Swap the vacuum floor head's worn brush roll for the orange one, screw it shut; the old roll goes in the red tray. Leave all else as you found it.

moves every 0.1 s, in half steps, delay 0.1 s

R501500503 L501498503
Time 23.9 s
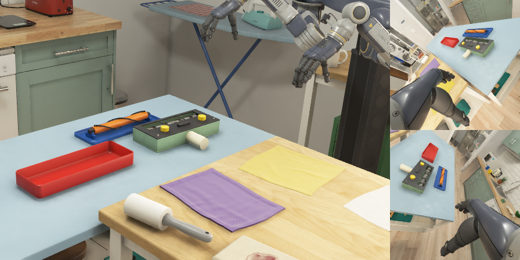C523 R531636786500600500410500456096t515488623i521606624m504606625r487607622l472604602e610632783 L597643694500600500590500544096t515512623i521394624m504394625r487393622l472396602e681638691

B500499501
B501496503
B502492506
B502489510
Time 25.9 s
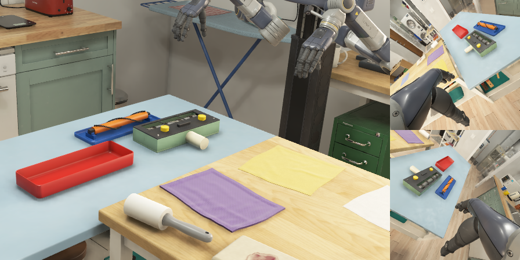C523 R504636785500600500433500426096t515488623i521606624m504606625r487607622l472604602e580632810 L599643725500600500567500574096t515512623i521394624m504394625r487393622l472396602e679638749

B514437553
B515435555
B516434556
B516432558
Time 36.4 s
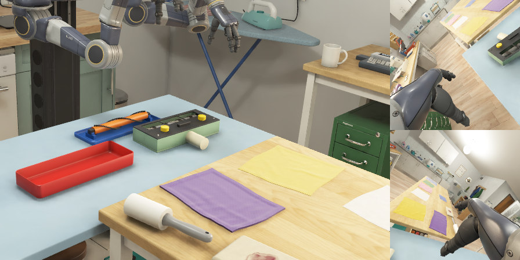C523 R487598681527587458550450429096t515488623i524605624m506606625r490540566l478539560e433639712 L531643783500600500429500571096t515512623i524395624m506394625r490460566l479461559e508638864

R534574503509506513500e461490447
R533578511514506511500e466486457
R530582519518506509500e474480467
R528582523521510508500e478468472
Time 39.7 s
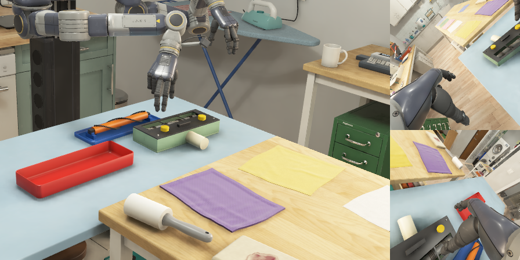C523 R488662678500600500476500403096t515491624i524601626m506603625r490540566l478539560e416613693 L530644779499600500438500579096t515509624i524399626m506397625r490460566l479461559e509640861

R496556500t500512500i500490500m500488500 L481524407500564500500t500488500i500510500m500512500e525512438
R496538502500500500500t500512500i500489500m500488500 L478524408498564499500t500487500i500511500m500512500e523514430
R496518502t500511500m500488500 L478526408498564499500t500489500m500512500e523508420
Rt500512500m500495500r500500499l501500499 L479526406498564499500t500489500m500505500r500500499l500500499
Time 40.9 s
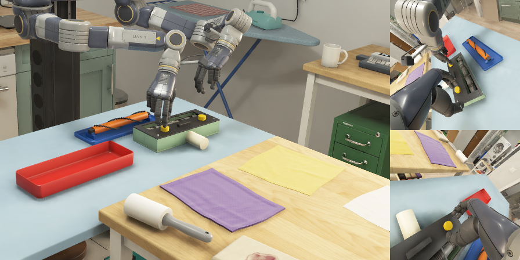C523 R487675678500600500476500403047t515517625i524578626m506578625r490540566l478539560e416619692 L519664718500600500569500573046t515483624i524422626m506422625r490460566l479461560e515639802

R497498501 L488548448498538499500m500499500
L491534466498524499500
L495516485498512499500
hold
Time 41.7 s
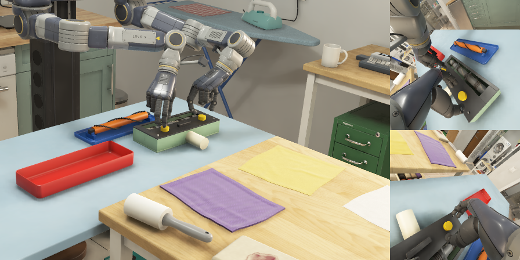C523 R487675678500600500476500403050t515514625i524579625m506579625r490540566l478539560e416619692 L516675706500600500587500549050t515486625i524421626m506421625r490460566l479461560e505634781

hold
hold
hold
hold
L497498505
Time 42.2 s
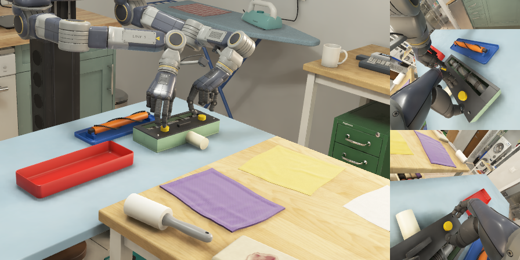C523 R487675678500600500476500403050t515514625i524579625m506579625r490540566l478539560e416619692 L516675705500600500587500549050t515486625i524421626m506421625r490460566l479461560e504634781

R499498502 L494498506
L494498506
hold
hold
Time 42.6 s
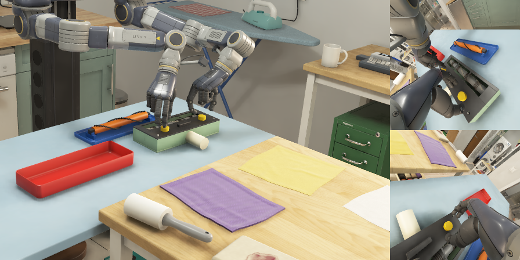C523 R488675678500600500476500403050t515514625i524579625m506579625r490540566l478539560e416619692 L516675706500600500587500549050t515486625i524421626m506421625r490460566l479461560e505635782

hold
R498514503t500507500i500495500m500495500 L498514503t500495500i500505500m500505500
R500530504 L498530506
R500532504i500495500m500495500 L498532506t500495500i500506500m500505500
R499522502t500505500i500495500m500495500 L500522504t500495500i500506500m500505500
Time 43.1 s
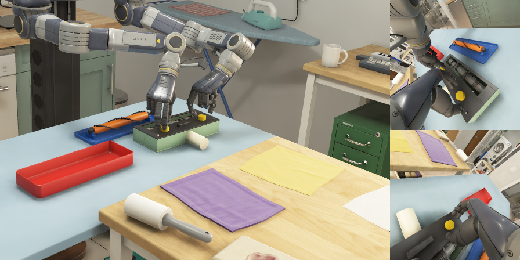C523 R488679678500600500476500403042t515519625i524576625m506575625r490540566l478539560e417621692 L516679706500600500587500549043t515483625i524425626m506424625r490460566l479461560e505637782

R497510501t500505500i500495500m500495500 L498510503i500506500m500505500
R497502501500498500500i500495500m500495500 L496502502500498500500t500496500i500506500m500505500
Rt500505500i500495500m500495500 L496498502500496500500t500495500i500506500m500505500e503492499
R497498501500498500500t500505500i500495500m500495500 Lt499495500i500506500m500505500
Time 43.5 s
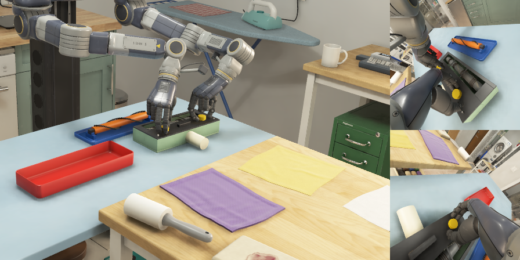C523 R488682678500600500477500403031t515524625i524570625m506570625r490540566l478539560e417623692 L516682706500600500587500549032t516478625i524432626m506430625r490460566l479461560e505639783

R497500501500498500500t500506500i500495500m500495500 L498498503500498500500t499495500i500506500m500505500
R497500501500496500500t500505500i500495500m500495500 L496498502500496500500t500495500m500505500
R499498502500496500500t499506500i500495500m500499500 Lt500495500i500501499m500505500
R498500503500496500500t500506498i500498499m500498499 L498500503500496500500t500499500i500503499m500501500
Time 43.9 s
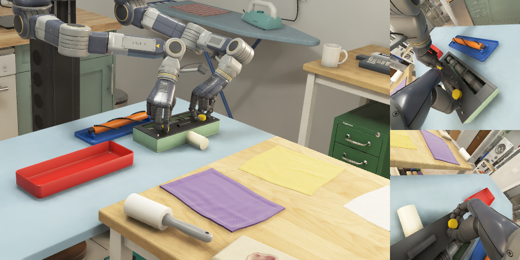C523 R488682678500600500479500402021t516528625i524565626m506565626r490540566l478539560e416623692 L516682706500600500586500552021t515472625i524437626m506435626r490460566l479461560e506638784

R498500503500492500500t501514495i499494498m500494497r500500497l501500498 L498500503500492500500t501491497i499507498m500504498r500500499l500500499
R499500502500484500500t502522492i498490496m500489495 L499500502501484498500t502483494i498511497m500507496r500500497l500500497
R499498502498462499500t502522492i498488496m500488495r500500497l501500497e474490481 L501500503501462498500m500508496l501500497
R497498501498440499500r500500497l501500497 L501498503500440500500t502484495i498510497m500508497r500500497
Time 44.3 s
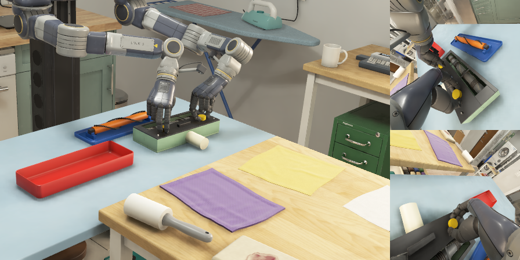C523 R488682678500600500486500401018t516531624i524565625m506564625r490540564l479539558e415623691 L516682706500600500582500557018t515471624i524438626m506436625r490460565l479461559e507640786

R500498500500422500500r500500497 L500498504500420500500t502482495i498512497m500509497r500500497l501499498
R500498500500410500500t499521492m499490496r500500497l500500498e421498460 L499498502498408499500t503479493i498513496m499511496l501500498
R499498502500406500500r500500497l500500498 L499498502498404499500t503478493r500500497l500500498
R496498502500406500500e426506472 L498498503500406500500i498513495r500500497l500500498
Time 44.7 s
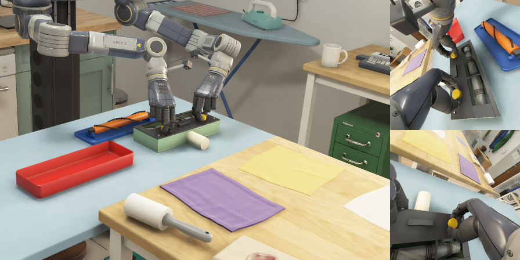C523 R488682678500600500540500408017t518531624i524564625m506563625r490540561l479539555e401621683 L516682706500600501539499592017t514470624i524439626m506437625r490460561l479460555e512648802

R497498501501410498500r500501497l500501498 L499498502500412500500l500500498
R499498502501418498500e452512486 L499498502498416499500
R498498503500422500500 L500498504498420499500t504478492r500499498l500499498
R498496503500422500500t499521493r499501499l500501498 L500498504500422500500
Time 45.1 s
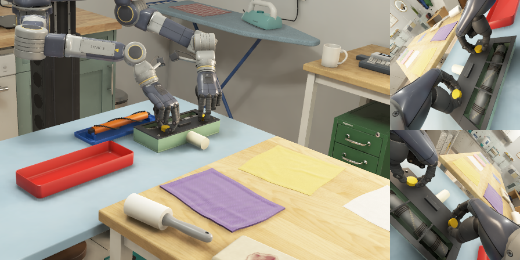C523 R488682678500600500588500453017t517531624i524564625m505563625r490540558l479540553e386622678 L516682706501600500474500597017t514470624i525439626m505437625r490460559l479460553e514649808

R499496502502424501500 L499498502500422500500
R499498502500422500500e514544504 L499498502500422500500r500499499l500499499
R499498502500420500500r500501499l500501499 L499498502500420500500
R499498502500418500500 L499498502500418500500
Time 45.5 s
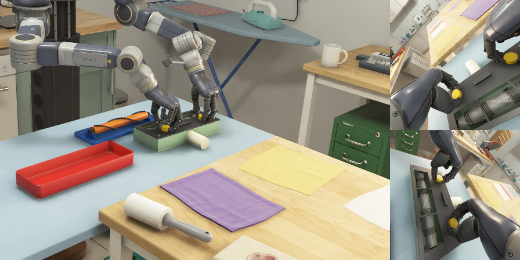C523 R488682678499600500600501508017t517531624i524564625m505563625r490541557l478541551e384631678 L516682706500600500425500567017t515470624i525439626m506437625r490459557l478459552e512649800

R498498503500414500500 L499498502500416500500r499498499
R498498503498412499500e587500531 L498498503500414500500e461482423
R498498503498420499500 L498498503500420500500
R498498503500434500500 L498498503500434500500
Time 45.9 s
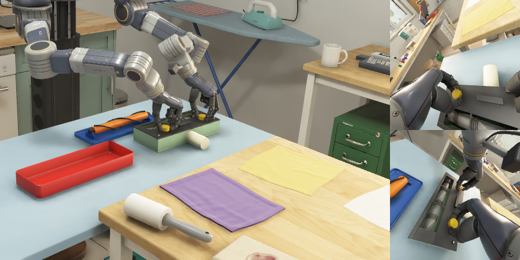C523 R488682678499600500575500566017t516531624i524564625m505563625r490542556l478542551e398635682 L516682706500600500400500509017t515470624i525439626m506437625r490457556l478458551e504646785

R498498503500444500500 L498498503500446500500
R497498505498462499500t498521493r500501500 L498498503500464500500
R497498505497484501500
hold
